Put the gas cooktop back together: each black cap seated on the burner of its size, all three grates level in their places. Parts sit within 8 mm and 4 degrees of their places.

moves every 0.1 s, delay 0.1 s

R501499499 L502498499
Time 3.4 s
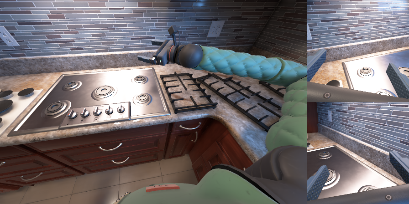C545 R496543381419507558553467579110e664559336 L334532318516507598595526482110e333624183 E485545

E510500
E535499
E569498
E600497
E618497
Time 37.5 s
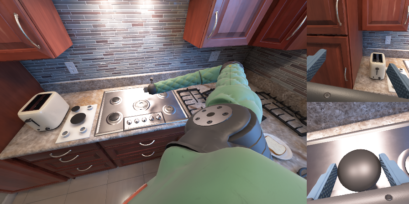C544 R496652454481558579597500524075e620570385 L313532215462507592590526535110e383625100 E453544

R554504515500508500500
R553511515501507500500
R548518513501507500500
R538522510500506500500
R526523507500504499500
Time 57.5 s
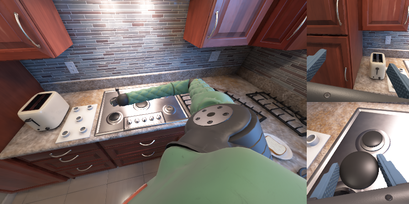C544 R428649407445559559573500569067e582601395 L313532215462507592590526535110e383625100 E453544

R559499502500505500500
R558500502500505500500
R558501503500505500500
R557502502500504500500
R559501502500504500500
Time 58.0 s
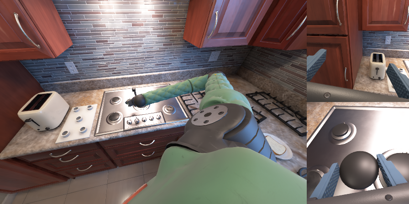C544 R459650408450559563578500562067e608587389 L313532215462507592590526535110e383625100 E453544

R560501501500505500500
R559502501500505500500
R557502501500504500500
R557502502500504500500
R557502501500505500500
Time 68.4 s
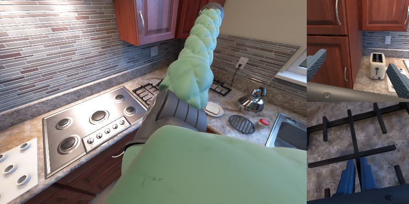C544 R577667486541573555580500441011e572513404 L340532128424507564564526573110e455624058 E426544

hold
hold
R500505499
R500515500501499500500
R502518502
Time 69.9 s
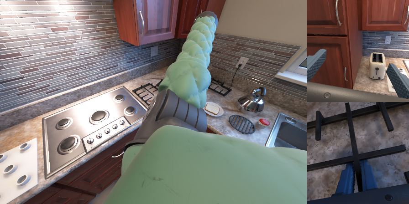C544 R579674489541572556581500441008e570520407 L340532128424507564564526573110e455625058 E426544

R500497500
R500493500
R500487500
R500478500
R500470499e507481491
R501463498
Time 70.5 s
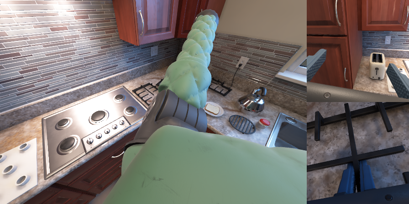C544 R579673488540574555581500441008e570518405 L340532127424507564564526573110e454624057 E426544

R500459495
R500465496
R500474498
R500486500
hold
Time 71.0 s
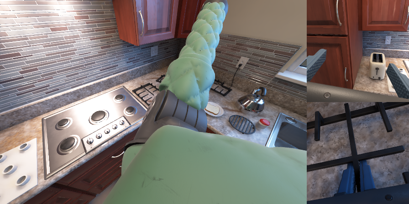C544 R578659488540573555581500441008e572507401 L339532127424507564564526573110e455625058 E426544

hold
hold
R500490496502500498500
R500490496
R499490496501499499500
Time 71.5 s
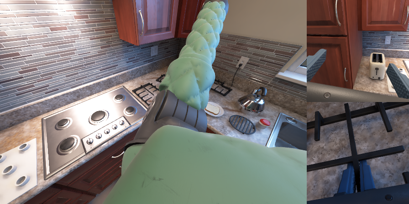C544 R579659488540573556581500441008e572507399 L340532127424507564564526573110e455625057 E426544

R496488496500498499500
R492484495501496499500
R488481494501494499500
R486479493501493499500
R485478492501493499500
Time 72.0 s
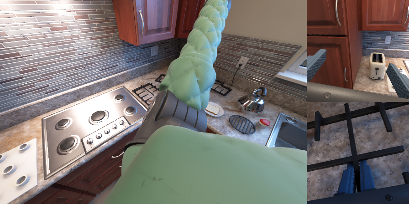C544 R575656487536572559585500447008e573504398 L340532127424507564564526573110e455625057 E426544

R483478491501492499500
R479476491501489499500e508491491
R475473490501487499500
R471471488501486499500
R469470487501485499500
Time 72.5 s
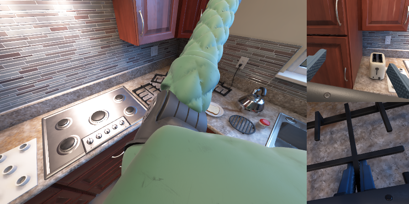C544 R565647484524572565594500466009e578497392 L340532127424507564564526573110e455625057 E426544

R467471486501484500500
R466473486501483500500
R467476486501483500500
R467479486501483499500
R468481486501484499500
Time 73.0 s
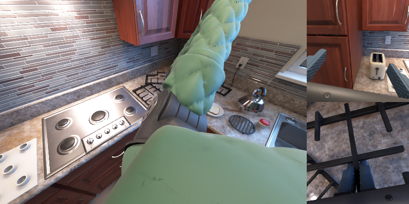C544 R547636478500573569600500500009e583489384 L340532127424507564564526573110e455625058 E426544

R466482485501483500500e511503492
R467483485501483500500e514506492
R466484484501483500500e510506495
R467486484501483501500e506506498
R467488484501483501500e506509499
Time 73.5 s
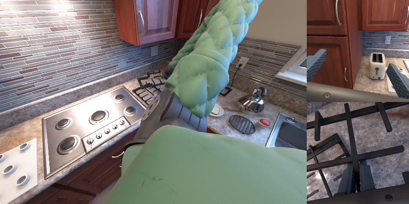C544 R528631472478573564594499534009e589489380 L340532127424507564564526573110e455625057 E426544

R467490483501483500500e506511501
R467490484502483500500e505513502
R467491484501483501500e504513503
R467491483501483501500e503514505
R467491483501483501500e502515506
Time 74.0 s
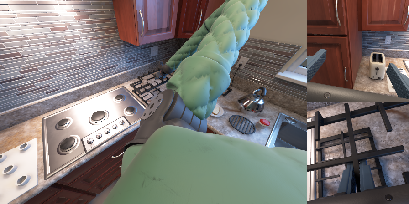C544 R510630465457573552576499565009e593493379 L340532127424507564564526573110e455625057 E426544

R468491484501484501500e502517506
R468493483501484501500e500518508
R467493482501483501500e501520510
R466493482501482501500e501523510
R463494480501479501500e500527512
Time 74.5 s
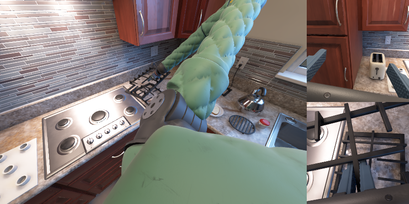C544 R494630458443573536553500585009e594499383 L340532127424507564564526573110e455625057 E426544

R457497475501474500500e495530517
R460500477501475500500e493530518
R468499484501480501500e493528516
R470499485501484502500e490525516
R471501482501483502500e488526517
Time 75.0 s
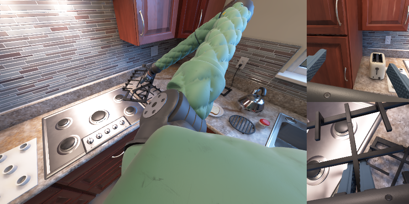C544 R475633449433574512517500599008e592510390 L340532127424507564564526573110e455625057 E426544

R471503482501483502500e484527519
R471506484501484502500e481528520
R470508484501484502500e478530521
R471510484501484502500e478531520
R472512484501484502500e475530520
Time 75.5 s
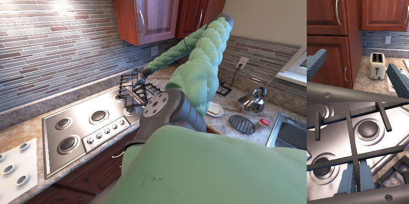C544 R458640441433574488482500598009e584523400 L340532127424507564564526573110e455625058 E426544

R474514485500486503500
R477513486500488503500
R480510488500489502500
R483508490501490501500
R485507491500491501500
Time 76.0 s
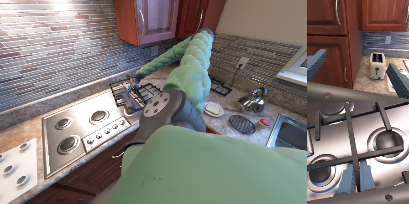C544 R444651433439573468453500588008e572537409 L340532127424507564564526573110e456625057 E426544

R487506492500493502500
R488505493500494502500
R491504495500495502500
R494500496499496501500
R497496497500498501500
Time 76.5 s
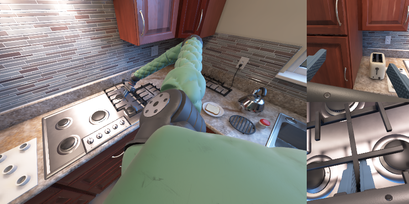C544 R436659430445573459440499580008e563546413 L341532127424507564564526573110e456625057 E426544

R500494498
R502492499
hold
R502491500499499501500
R501492500499499502500
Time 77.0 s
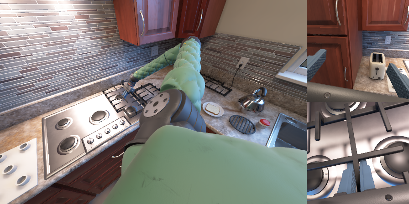C544 R435660429446573458438499579008e562547414 L341532127424507564564526573110e456625057 E426544

hold
hold
R503498499500500501500
R503505499
R502509499
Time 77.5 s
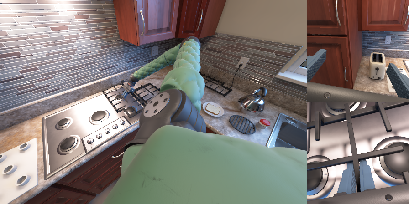C544 R435661429446573457438499578008e561547414 L341532127424507564564526573110e456625057 E426544

R501509500
R502509500
R502509500
R503507499500499501500
R502504499
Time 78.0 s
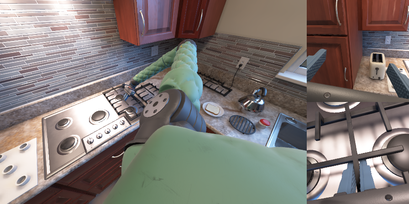C544 R435670430446573457437499578008e557551415 L341532127424507564564526573110e456625057 E426544

R502501499
R502499500
R502500500
hold
hold
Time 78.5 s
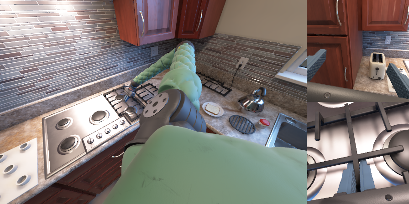C544 R435673430447572456436499577009e555553417 L341532127424507564564526573110e456625058 E426544

R502494501
hold
hold
hold
R502492499
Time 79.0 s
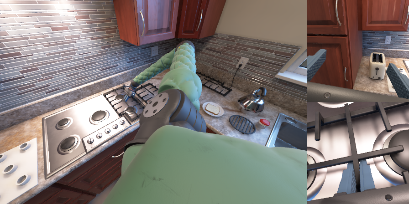C544 R435673430447572456436499577008e555553417 L341532128424507564564526573110e456625058 E426544

hold
hold
hold
hold
hold
hold
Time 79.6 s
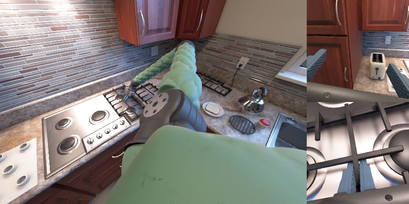C544 R435673429447572456436499577008e556553416 L341532127424507564564526573110e456625057 E426544

hold
hold
R501497498500500500519
hold
hold
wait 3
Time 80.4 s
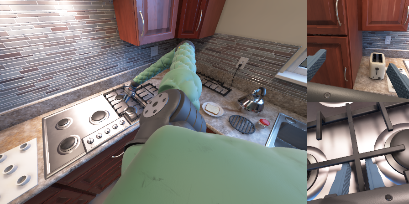C544 R435673430447573456436500577027e555553417 L340532127424507564564526573110e456625058 E426544

R501499501
R506502505
R509498506
R508484505
R509471504
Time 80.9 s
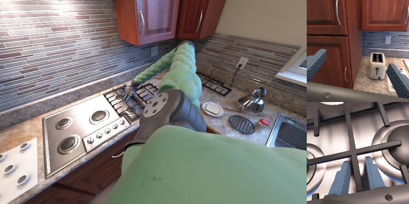C544 R437673432447572456436500577027e556553417 L340532128424507564564526573110e456625058 E426544

R513465505
R522465509500500500503
R534469515
R543477518
R548484521
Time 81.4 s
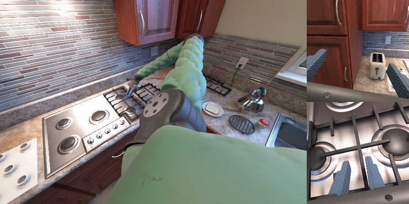C544 R446657437447573457436499577028e566543413 L340532128424507564564526573110e456625058 E426544

R548491522
R550495523e517491491
R550496522e517494491
R550498522
R549501521499500500500
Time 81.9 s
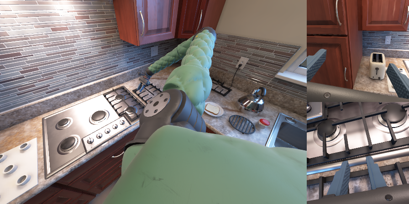C544 R472653449446572457436499577030e576535407 L340532128424507564564526573110e455625058 E426544

R549505521
R548510521
R544515520
R538516517
R529514512
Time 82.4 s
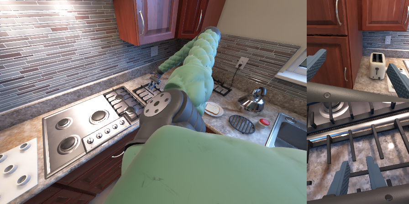C544 R497658461446572456437500577030e579535406 L340532128424507564564526573110e455625058 E426544

R517509506
R508503501
R503499499
hold
hold
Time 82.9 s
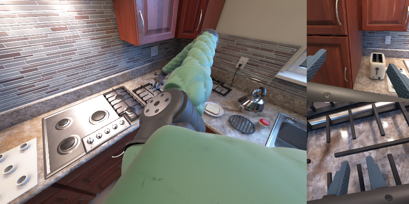C544 R506662464446572456436500577030e578537406 L340532127424507564564526573110e455625058 E426544

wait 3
L501499498
R501497499
hold
hold
R498507497
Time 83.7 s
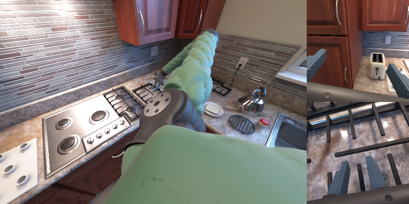C544 R506662465446572456436500577030e578537406 L340532127424507564564526573110e455625058 E426544

R496515495
R495519493
R495519493500501500500
R494514493
R494508493
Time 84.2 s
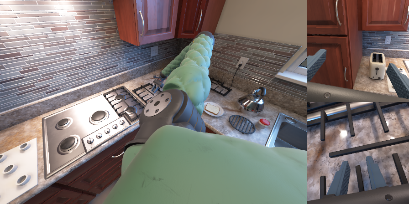C544 R504670463446572456437500578030e575541409 L340532128424507564564526573110e455624058 E426544

R494503492
R494500493
R497498495
R499498497
hold
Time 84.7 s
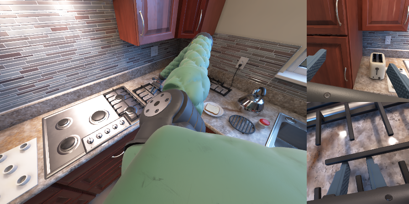C544 R501673460446572456437500578030e574541409 L340532127424507564564526573110e455625058 E426544

R500498499500500500470
hold
hold
R501498499
R501497499
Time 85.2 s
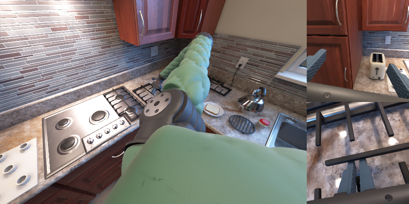C544 R500673460446572456437500578008e574541409 L340532127424507564564526573110e455625058 E426544

R501493499
R501486499
R501477499
R501468499
R503462499
R502465500
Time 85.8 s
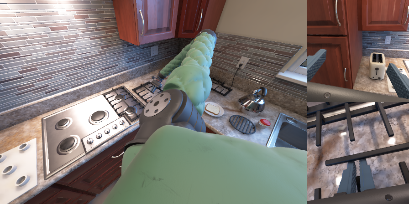C544 R501667458447573457437500578008e577537406 L340532127424507564564526573110e455625057 E426544

R502474500
R500483500
R501489501
hold
R502493499
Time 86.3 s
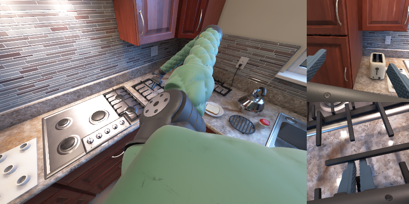C544 R500658460447573457437500578008e580533404 L340532127424507564564526573110e455625057 E426544

R502492498498500502500
hold
hold
hold
hold
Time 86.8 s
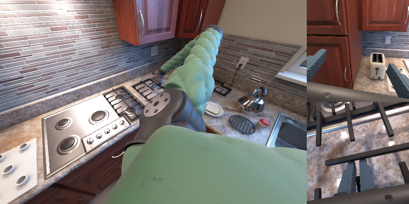C544 R501658459446572457437500578008e580533404 L340532127424507564564526573110e455625057 E426544

hold
R501493499
hold
R501493498498500502500
hold
R502493499
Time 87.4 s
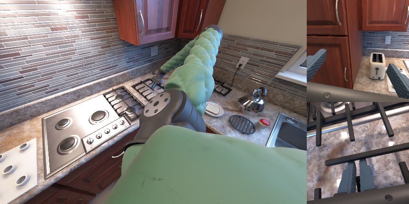C544 R500658459446572456437500578008e580533404 L340532127424507564564526573110e455625057 E426544

R500491499
R495488496e500503501
R489486493e501502500
R484484491e500500500
R480485489e498500501
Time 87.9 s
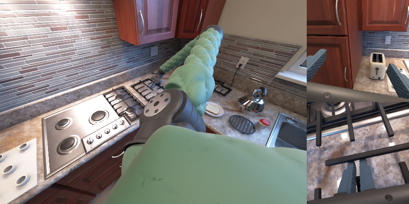C544 R498656458446572456437501578008e581533403 L340532127424507564564526573110e455625057 E426544

R477486488e496503503
R473487485e494503504
R470486485e494504504
R464484481498499502500
R460481479
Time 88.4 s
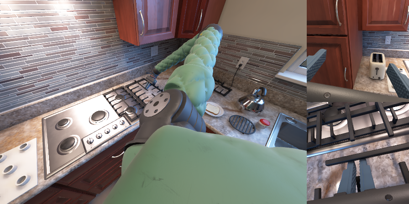C544 R484653452446572456438500578008e580532404 L340532127424507564564526573110e455625057 E426544

R455482476
R452485476
R450487475
R450489475
R452491476
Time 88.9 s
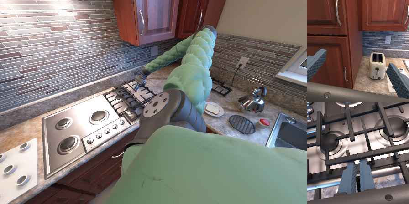C544 R458648440446572456438500578008e574534407 L340532127424507564564526573110e455625058 E426544

R450492475
R450492475
R450492474
R450493475
R451494476
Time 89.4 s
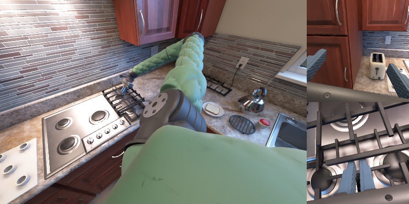C544 R431648427446572456437501578008e563543413 L340532127424507564564526573110e456625057 E426544

R450495475498499502500
R452498475
R453500476498499502500
R455503478
R459502480
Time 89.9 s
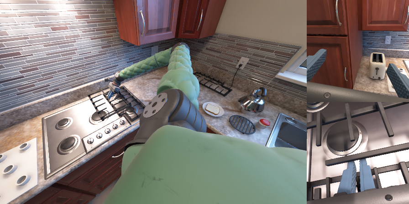C544 R405650415447572455437501578008e548557419 L341532127424507564564526573110e456625058 E426544

R466501482
R471499484
R475499486
R478499488
R481501489e474513501
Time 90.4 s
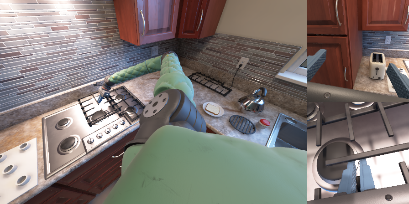C544 R386655407446571455437501577008e534570420 L341532127424507564564526573110e457625058 E426544

R486501492e479512500
R490500494e484512499
R497498497e490508499
Re493504500
hold
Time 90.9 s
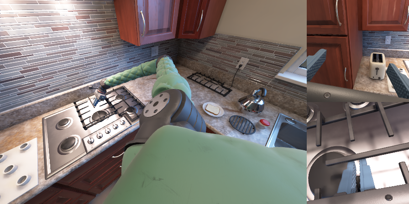C544 R378659403446571455436501577008e527575420 L342533127424507564564526573110e457625058 E426544

R502491499
hold
hold
R501500499
R502506499
